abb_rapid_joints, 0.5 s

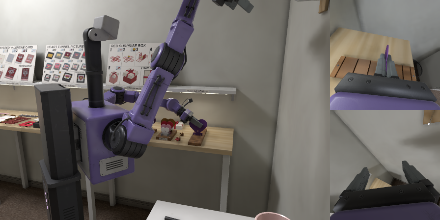R joints 156 14 72 26 68 104 -1, 547 -277 673, 89 -11 -44, -25 -93 -27, 94. L joints 102 39 70 83 116 27 -33, 687 77 85, 53 -65 -54, -78 -63 -1, 6. Torso joints 561. Base. Camera -241 -913 496, 55 80 -23, 83 -56 0
T_ROB_R: MoveAbsJ [156.2,13.9,72.2,25.8,67.7,104.0,-0.8], vmax, fine, tool0;
T_ROB_R: g_MoveTo 94.0;
T_ROB_L: MoveAbsJ [102.0,39.1,69.7,82.9,115.8,26.8,-32.6], vmax, fine, tool0;
T_ROB_L: g_MoveTo 5.8;
Set_torso [561.3];
Set_base [0.0,0.0,0.0];

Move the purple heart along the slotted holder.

T_ROB_L: MoveAbsJ [100.4,38.9,69.9,82.6,115.8,25.7,-33.1], vmax, fine, tool0;
T_ROB_L: g_MoveTo 0.0;
